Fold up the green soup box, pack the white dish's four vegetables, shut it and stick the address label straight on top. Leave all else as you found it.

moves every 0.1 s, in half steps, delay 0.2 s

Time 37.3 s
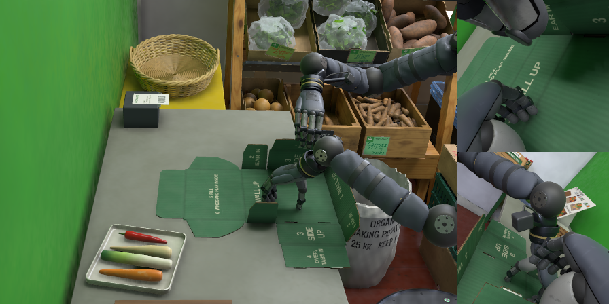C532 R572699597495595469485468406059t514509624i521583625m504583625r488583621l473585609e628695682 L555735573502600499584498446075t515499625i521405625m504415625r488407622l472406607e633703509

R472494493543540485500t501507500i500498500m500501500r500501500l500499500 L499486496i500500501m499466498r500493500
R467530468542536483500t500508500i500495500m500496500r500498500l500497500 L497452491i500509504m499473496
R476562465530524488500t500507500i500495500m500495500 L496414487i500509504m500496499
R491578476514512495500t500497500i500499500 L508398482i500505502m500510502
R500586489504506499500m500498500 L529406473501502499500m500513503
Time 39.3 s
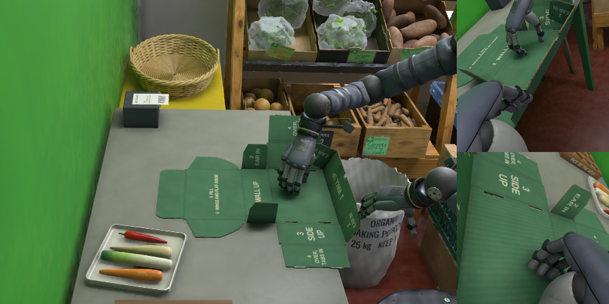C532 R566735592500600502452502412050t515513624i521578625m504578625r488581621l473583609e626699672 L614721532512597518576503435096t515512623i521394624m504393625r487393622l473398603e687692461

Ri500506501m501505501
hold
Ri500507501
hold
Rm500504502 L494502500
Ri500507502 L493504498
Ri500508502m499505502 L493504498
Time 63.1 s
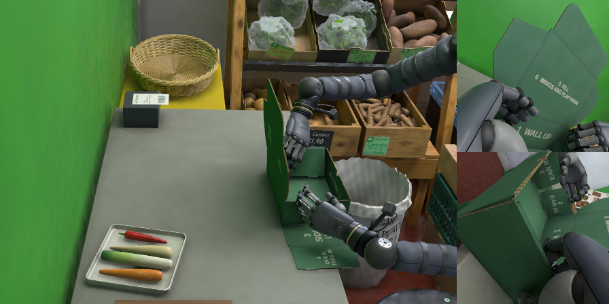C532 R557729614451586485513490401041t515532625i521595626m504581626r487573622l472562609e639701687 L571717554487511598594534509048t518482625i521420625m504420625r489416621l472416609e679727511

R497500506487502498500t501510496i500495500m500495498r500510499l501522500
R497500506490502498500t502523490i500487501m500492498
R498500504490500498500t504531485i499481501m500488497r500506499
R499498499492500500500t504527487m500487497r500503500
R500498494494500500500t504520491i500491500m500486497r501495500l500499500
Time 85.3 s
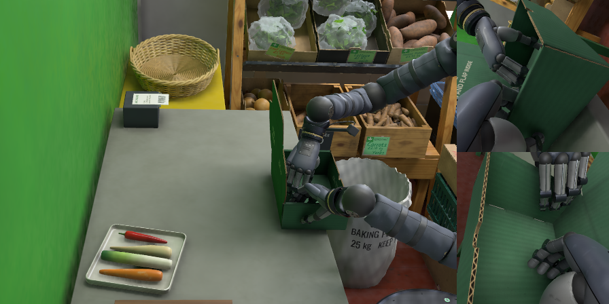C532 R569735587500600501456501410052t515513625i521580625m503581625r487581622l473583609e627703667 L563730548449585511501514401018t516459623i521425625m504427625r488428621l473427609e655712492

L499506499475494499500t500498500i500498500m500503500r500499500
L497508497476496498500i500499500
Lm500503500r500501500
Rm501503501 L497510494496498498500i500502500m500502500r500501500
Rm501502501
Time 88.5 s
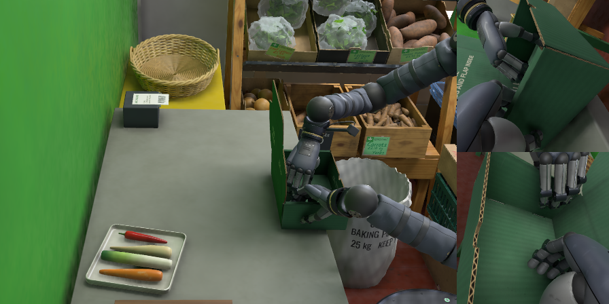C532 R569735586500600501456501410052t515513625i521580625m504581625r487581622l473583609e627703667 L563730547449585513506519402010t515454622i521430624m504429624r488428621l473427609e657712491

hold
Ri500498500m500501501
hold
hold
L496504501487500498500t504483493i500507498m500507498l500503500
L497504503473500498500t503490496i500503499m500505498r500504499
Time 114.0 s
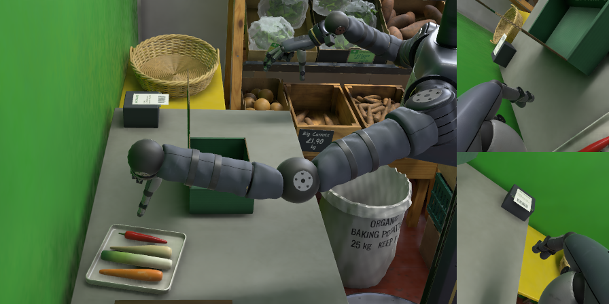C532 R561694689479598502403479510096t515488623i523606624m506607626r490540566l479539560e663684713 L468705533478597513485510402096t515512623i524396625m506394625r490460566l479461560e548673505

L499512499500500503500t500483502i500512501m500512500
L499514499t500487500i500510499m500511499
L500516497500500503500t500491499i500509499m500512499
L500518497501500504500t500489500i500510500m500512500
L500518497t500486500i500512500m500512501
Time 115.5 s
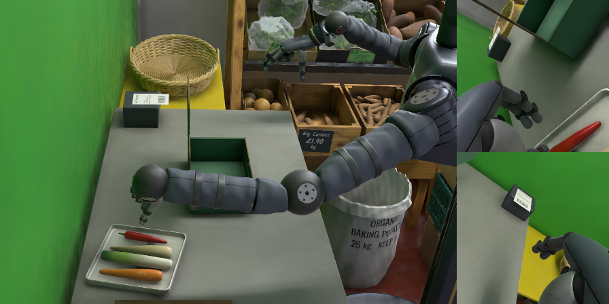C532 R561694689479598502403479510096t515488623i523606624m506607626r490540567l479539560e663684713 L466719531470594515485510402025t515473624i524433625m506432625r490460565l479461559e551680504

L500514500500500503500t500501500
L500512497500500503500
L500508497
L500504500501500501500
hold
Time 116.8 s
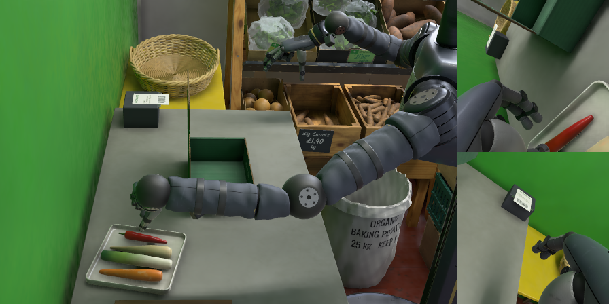C532 R561694689479598502403479510096t515488623i523606624m506607626r490540567l479539560e663684713 L466724531467593515485511402026t515474624i524433625m506433625r490460566l478461560e552682504

L500542500
L500534500
L500526500
L501514501
hold
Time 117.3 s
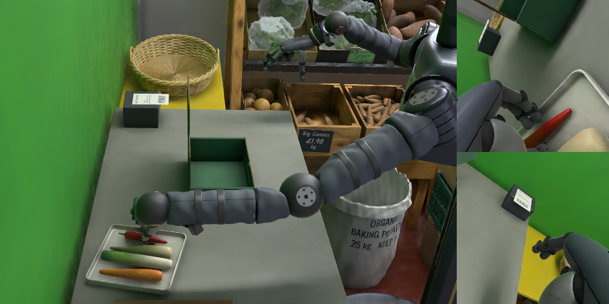C532 R561694689479598502403479510096t515488623i523606624m506607626r490540567l479539560e663684713 L466734531468593515486511402026t515473624i524433625m506433625r490460566l478461560e551683507

hold
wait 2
Lt501497501i500503501m500503501
L500504500t501496500i500504500m500504500
Lt501496500i500505500m500505500
Lt501495500i500506500m500505500
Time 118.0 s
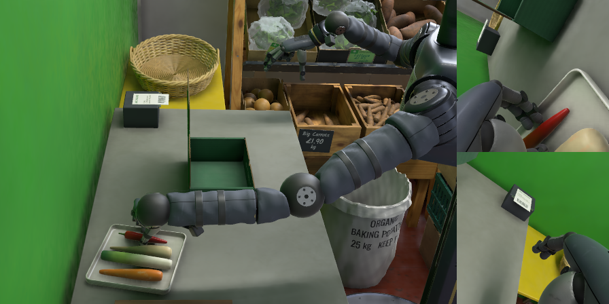C532 R561694689479598502403479510096t515488623i523606624m506607626r490540566l479539560e663684713 L466734531467593515486510402021t514472624i524436625m506436625r490460566l478461560e552683507

Lm500505500
Lt501496500i500505500m500505500
Lt501495500i500506500m500505500
Lt501500500i500506500m501500500
L500490497t501498499i500504499m500501499
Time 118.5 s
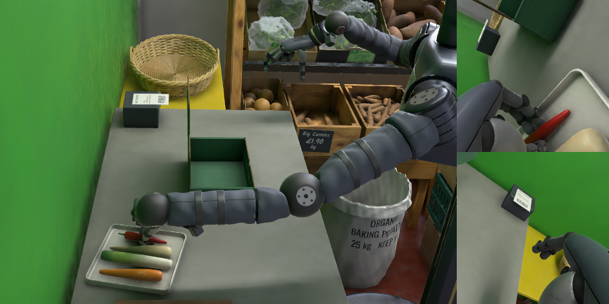C532 R561694689479598502403479510096t515488623i523606624m506607626r490540566l479539560e663684713 L466734531467593515486511402011t514468625i524441626m506442626r490460566l478461560e551683507

L500466497t501494498m500503498r500500499l501500499
L500428500t501488497i499504498m500505498r500500497l501500497
L503398500t501491498i499503499m500503499
L519398496500496500500t501494499m500502500r500500497l501500497
L543418490501488501500t501493498i499504498m500503499r500500497l500500497
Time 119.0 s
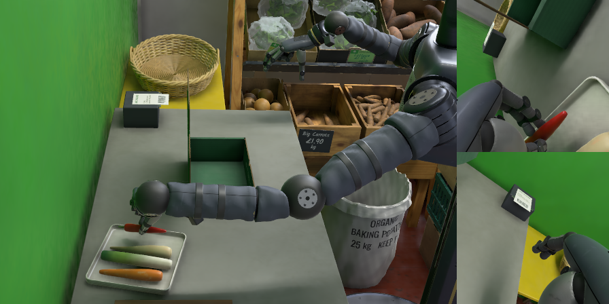C532 R561694689479598502403479510096t515488623i523606624m506607626r490540566l479539560e663684713 L466717531467593515486510402009t514466624i524442626m506443625r490460563l479461557e552682503

L560440485501482501500t501492498i499505498r500500497e561534427
L579460482504478502500t502490497i499506498m499504498r500500497l500499498
L596480480506474503500t502489497m499505498r500500497l501499498
L608492481506472503500l501499498e613542422
L614496482504472502500t502488497i498507498m500506498r500499498l500499498e615550448
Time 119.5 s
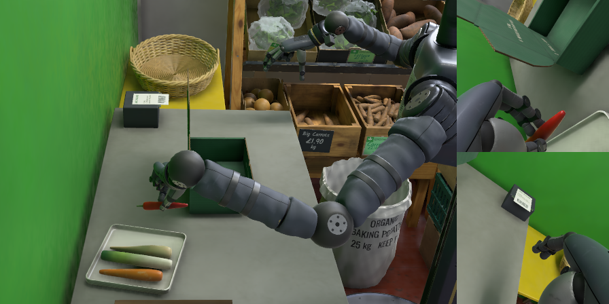C532 R560694689479598502403479510096t515488623i523606624m506607626r490540566l479539560e663684713 L484706527463592510503512401008t515466624i524443626m506443625r490460559l479460554e570691484

L615498480504468502500e622552464
L620502479506464503500e631548474
L615502492504460504500r499499499l500499499e629548492
L600506522504450504500e607554521
L566506556506442503500e562556543
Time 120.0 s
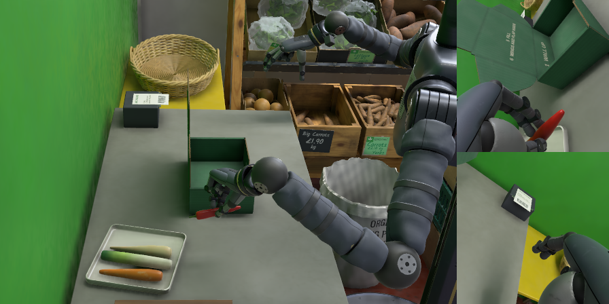C532 R561694689479598502403479510096t515488623i523606624m506607626r490540566l479539560e663684713 L515705522458591501533517407008t515466625i524443626m506444625r490459557l479459552e604704474

L516504588509446497500r500498499e488548560
L479504607509450497500e431538567
L462506609505450506500e420538585
L461506605504450513500e430546616
L461502607502450511500e437544643
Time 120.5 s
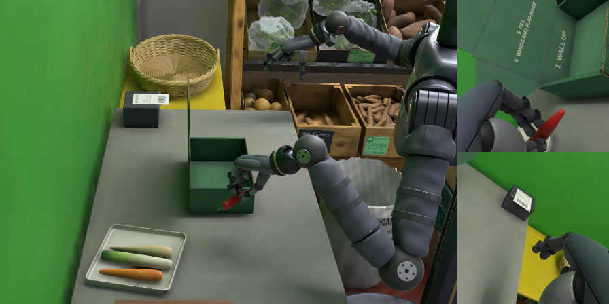C532 R560694689479598502403479510096t515488623i523606624m506607626r490540566l479539560e663685713 L519707544460590486573522435008t515466625i524443626m506444625r490457556l478458551e601716491

L459502612504452507500
L456504614505452506500
L456506614505452506500e433486622
L456504612505452506500e428468608
L455504604504454507500e446464618
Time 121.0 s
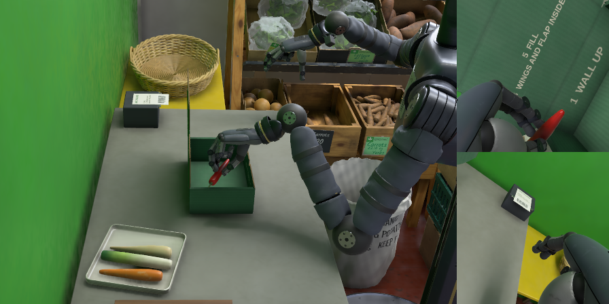C532 R561694690479598502403479510096t515488623i523606624m506607626r490540566l479539560e663684713 L508708574463589472592530475008t515466625i524443626m506444625r490457556l478458551e584721529

L464504593504462504500e469464613
L473502574503470503500e471462581
L486500538503484503500e480476537
L494500508
Lt501491497i499506498m500505497
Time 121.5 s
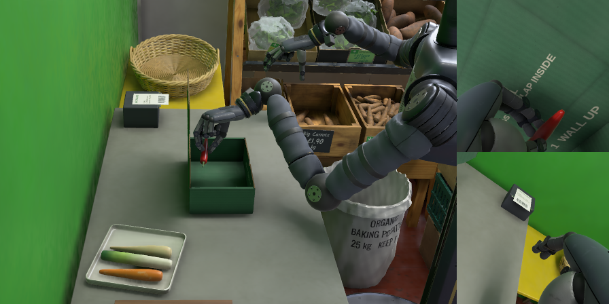C532 R561694690479598502403479510096t515488623i523606624m506607626r490540566l479539560e663684713 L500709595470588463594534506008t515466625i524443626m506444625r490457556l478458551e573712553

Lt501492497i499505498
hold
L501500501m499504498
Lt501491498
hold
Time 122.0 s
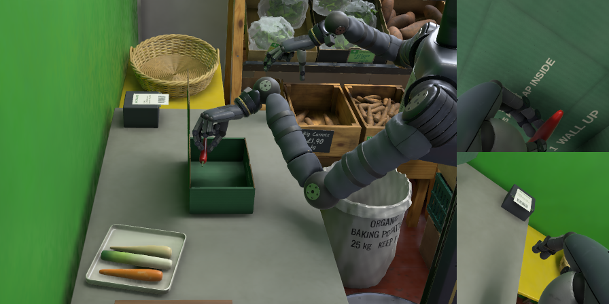C532 R561694690479598502403479510096t515488623i523606624m506607626r490540566l479539560e663684713 L500709595470588464594534506008t514467624i524443626m506444625r490457556l478458551e573712552

hold
hold
hold
hold
hold
hold
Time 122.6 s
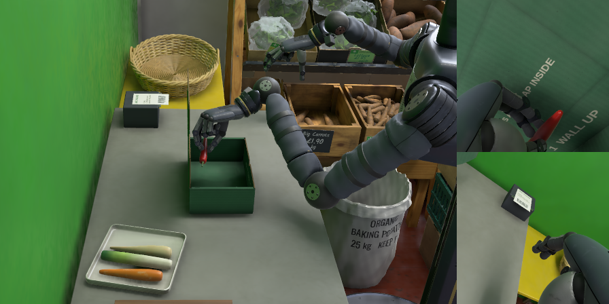C532 R561694689479598502403479510096t515488623i523606624m506607626r490540566l479539560e663684713 L500709595470588464594534506008t514467625i524443626m506444625r490457556l478458551e573712552

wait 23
L501524499
L501550499
L501570499
L500576500
L500574500
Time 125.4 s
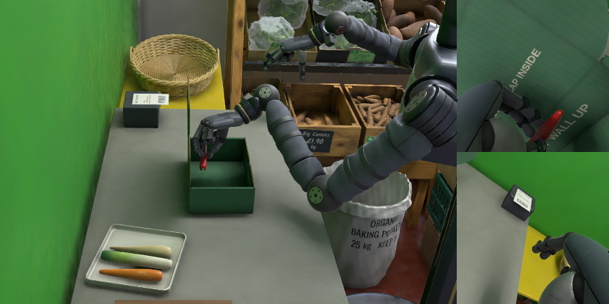C532 R561694689479598502403479510096t515488623i523606624m506607626r490540566l479539560e663684713 L500720595470588464594534506008t514467625i524443626m506444625r490457556l478458551e577715550

L500566500
L501550499
L500534497
L500518500
hold
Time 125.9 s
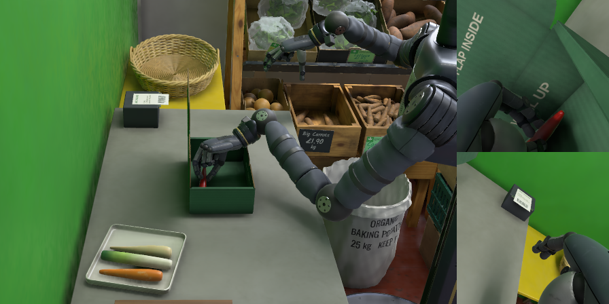C532 R561694689479598502403479510096t515488623i523606624m506607626r490540566l479539560e663684713 L500733595470588464594534506008t514467625i524443626m506444625r490457556l478458551e582718548

hold
Lt501490497m500505498
Lt502489496m500506497
Lt502488496i499505498
hold
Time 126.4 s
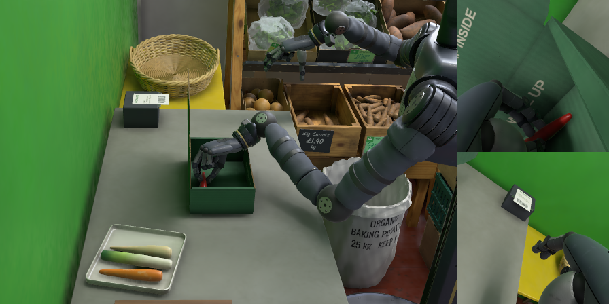C532 R561694689479598502403479510096t515488623i523606624m506607626r490540566l479539560e663684713 L500734595470588464594534506007t514466624i524443626m506444625r490457556l478458551e582718548

Lt502489497
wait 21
Lt502491497i499504499
Lt501497499i500501500m500502499
Lt500501500i500499500m500499500
Lt500502500i500498500m500498500
Lt500503500i500497499m500496500
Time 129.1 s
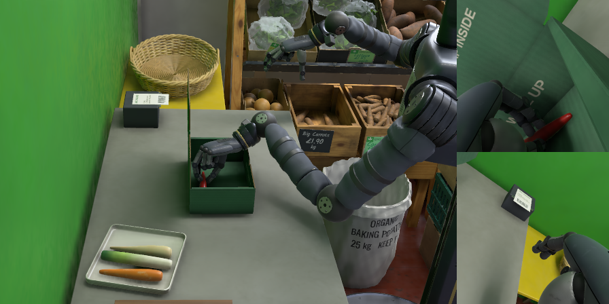C532 R561694689479598502403479510096t515488623i523606624m506607626r490540566l479539560e663684713 L500734595470588464594534506009t513466624i524442626m506443625r490457556l478458551e582718548

Lt500505500i500496500m500496500
Lt501513500i500489500m500488500r500502504l501502502
Lt502515500r500501504l500502505
Lt502516501m500493501r500503504l500501504
Lt503514502m500495501r500501505l500501503
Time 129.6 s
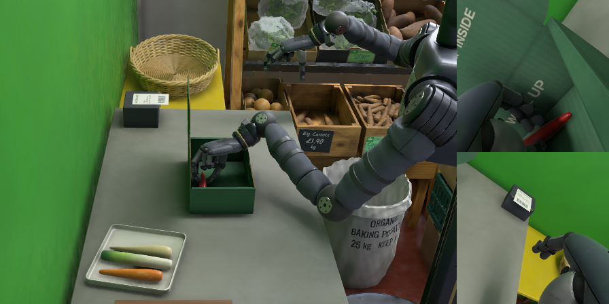C532 R561694689479598502403479510096t515488623i523606624m506607626r490540566l479539560e663684713 L500734595470588464594534506026t513472623i524431626m506432624r490459560l478460554e582718548

Lt503513502m500496501r500501505l500500502
L499504499t503513502r500499503
L499502499t504513502m500496501r500500502l501500502
L499480499r500500502l501500502
L499452499t504512502m500496500e482490501
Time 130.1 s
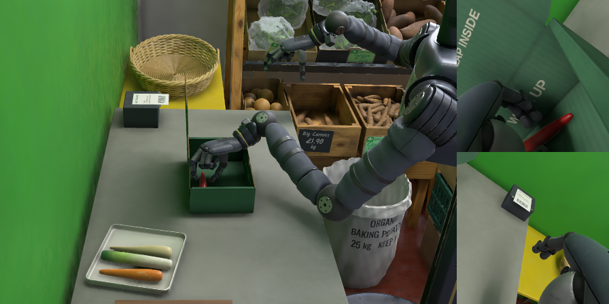C532 R561694689479598502403479510096t515488623i523606624m506607626r490540566l479539560e663684713 L500733595470588464594534506034t515478624i524430626m506430626r490460565l479461558e582718548

L500418497t500501501l500500502
L503396492499502499500t498492500
L518404464497512497500t498490499m500501500
L534430428495522494500m500502500
L545464398493530490500t499497499e512520399
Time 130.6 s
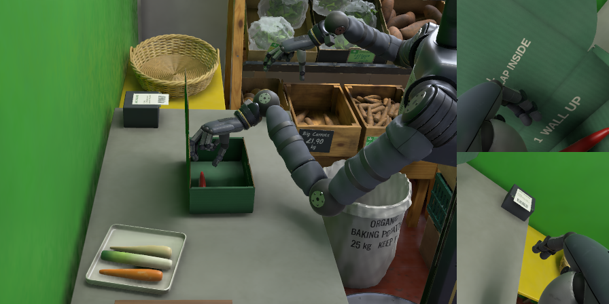C532 R561694690479598502403479510096t515488623i523606624m506607626r490540566l479539560e663685713 L501713592469588464594533502037t516480625i524430626m506427625r490460566l479461560e576715548

L548484384492534488500m500502500e525520376
L551494382492536488500m500501500e536514368
L553494383492536488500e543506367
L551494384491534481500e539492374
L547494383490534474500
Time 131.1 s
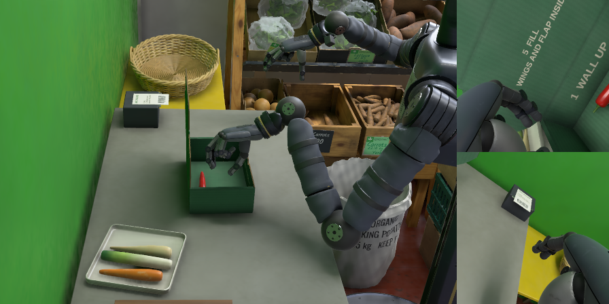C532 R561694689479598502403479510096t515488623i523606624m506607626r490540566l479539560e663684713 L514707562467589469592524470033t515477624i524430626m506429625r490460566l479461560e584719516

L533496382491544476500
L514496386495556483500e563458376
L481494406493560490500e542452401
L447496431490558495500e503448432
L415498456489558491500e453442459
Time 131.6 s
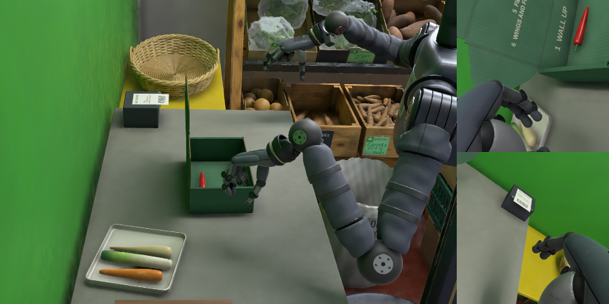C532 R561694689479598502403479510096t515488623i523606624m506607626r490540566l479539560e663684713 L520706532469592475572505431033t515477624i524430626m506429625r490460566l479461560e596710484

L395500472486560485500e414436484
L386498477488560484500e396436509
L389500480489560483500e391438533
L397502483489556485500e395442548
L409504487489550488500e403444560
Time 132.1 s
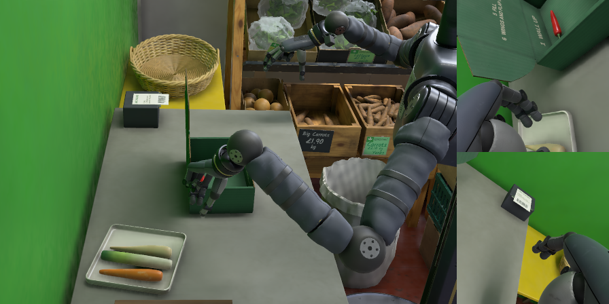C532 R561694689479598502403479510096t515488623i523606624m506607626r490540566l479539560e663684713 L490705523469594483519488402033t515477624i524430626m506429625r490460566l479461560e574693482

L418512488489544488500
L428536490490538490500
L444560492493530493500
L470570495496516496500
L492564497
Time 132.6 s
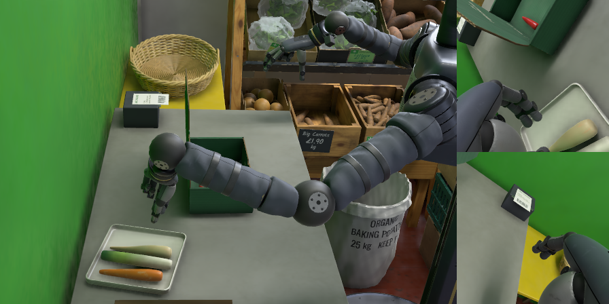C532 R561694689479598502403479510096t515488623i523606624m506607626r490540566l479539560e663684713 L471715521473595486483481403033t515477624i524430626m506429625r490460566l479461560e553679499

L501538499
L501512499
hold
hold
hold
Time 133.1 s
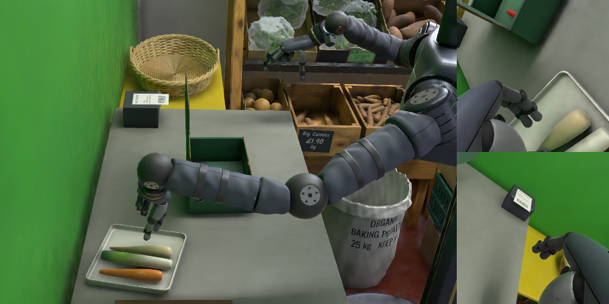C532 R561694689479598502403479510096t515488623i523606624m506607626r490540566l479539560e663684713 L470721521473595486482481403033t515477624i524430626m506429625r490460566l479461560e552680501

L501500499
hold
hold
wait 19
L501520499t500502500i500498500m500498500
L503540497
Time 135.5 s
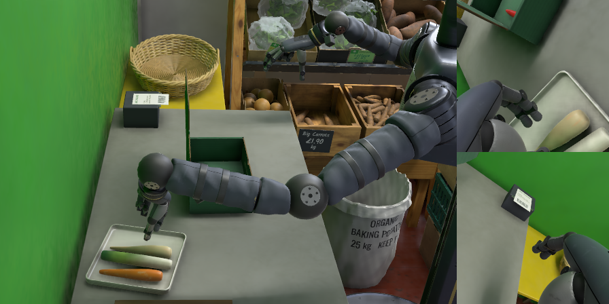C532 R561694689479598502403479510096t515488623i523606624m506607626r490540566l479539560e663684713 L471721521473595486482481403033t515477624i524430626m506429625r490460566l479461560e552680501

L504546499
L501542499
L501534499
L501526501
L501516501
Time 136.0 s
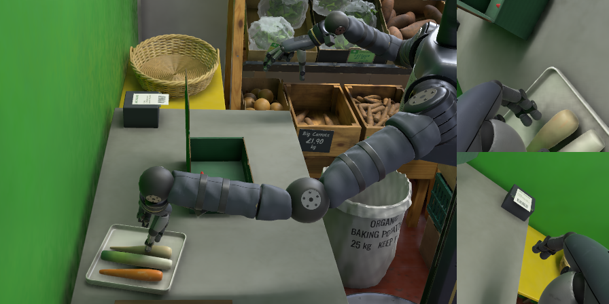C532 R561694689479598502403479510096t515488623i523606624m506607626r490540566l479539560e663684713 L471731520473595486483481403036t515479624i524428626m506428625r490460566l479461560e554684502

hold
L500504497
Li500498500
hold
Li501498500
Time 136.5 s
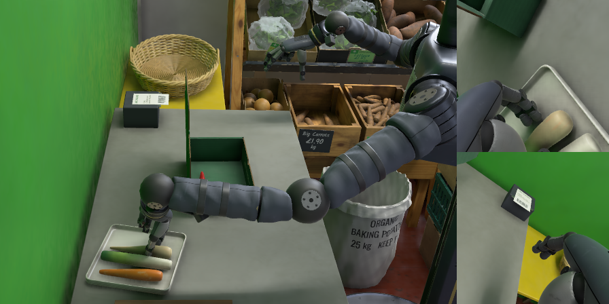C532 R561694689479598502403479510096t515488623i523606624m506607626r490540566l479539560e663684713 L471733520473595486482481403036t515479624i523429625m506428625r490460566l479461560e554684502

Lt500496501i501503501m500505500
hold
Lt500495500i500504500m500505500
Lt500494500i500506500m500505500
Lt500494500i500506500m500505500
Lt500498500i500505500m500505500
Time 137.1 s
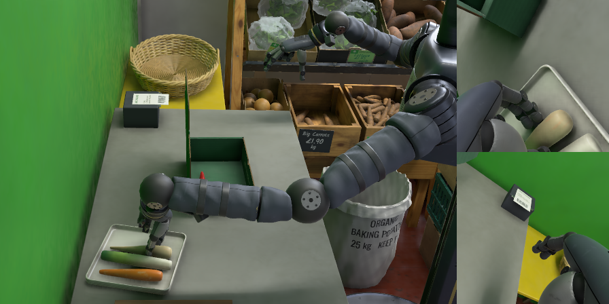C532 R561694689479598502403479510096t515488623i523606624m506607626r490540566l479539560e663684713 L471733520473595486482481403026t515474625i524433625m506434625r490460566l479461560e554684502

Lt500501500i500501500m500505500
Lm500505500
Lt500496499i500502499m500501499
Lt501491498i500503499m500501499r500500499l500500499
Lt501486497i499505499m500503498r500500497l501500497
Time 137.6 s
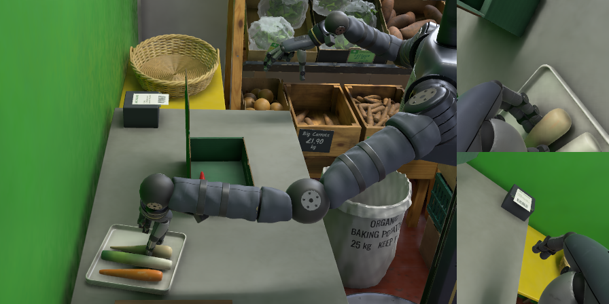C532 R561694689479598502403479510096t515488623i523606624m506607626r490540566l479539560e663684713 L471734520473595486482481403021t515474625i524437626m506440626r490460566l479461560e554684502

Lt502486497i499506499m500505498
Lr500500497
Lr500500497l501500497
Lr500500497
hold
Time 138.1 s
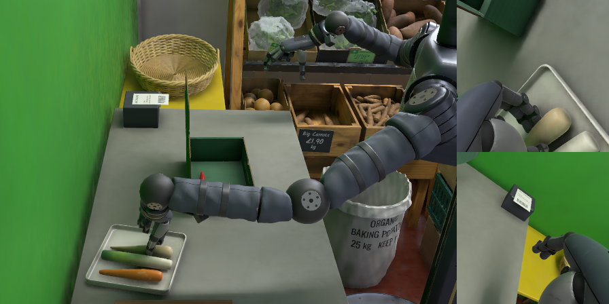C532 R561694689479598502403479510096t515488623i523606624m506607626r490540566l479539560e663684713 L471734520473595486483481403019t515472625i524437626m506439625r490460563l479461557e554684502

Li499506498r500500497l500500498
hold
L500498500
L500478500r500499498l500499498
L500450500
